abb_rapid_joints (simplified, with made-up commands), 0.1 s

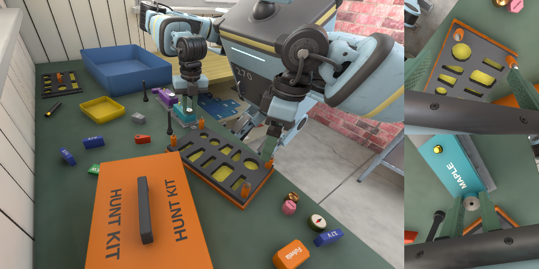R joints 133 16 -97 111 98 -83 22, 414 -7 62, 0 0 -100, -95 31 -1, 22. L joints 124 71 -72 130 103 -105 1, 382 314 138, -1 1 -100, 87 49 0, 110. Torso joints 318. Base. Camera 728 496 419, -48 -62 -62, -83 56 7
T_ROB_R: MoveAbsJ [133.2,15.6,-97.2,110.5,97.5,-82.6,22.0], v10, fine, tool0;
T_ROB_R: g_MoveTo 22.1;
T_ROB_L: MoveAbsJ [124.4,70.7,-72.0,130.1,103.3,-105.1,0.6], v10, fine, tool0;
T_ROB_L: g_MoveTo 110.0;
Set_torso [318.0];
Set_base [0.0,0.0,0.0];

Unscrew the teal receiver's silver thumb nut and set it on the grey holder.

T_ROB_R: MoveAbsJ [131.6,15.9,-95.7,110.5,96.4,-84.0,-3.4], v80, fine, tool0;
T_ROB_R: g_MoveTo 16.2;
T_ROB_L: MoveAbsJ [124.2,70.8,-72.1,130.1,103.1,-105.0,0.5], v10, fine, tool0;
Set_torso [318.9];
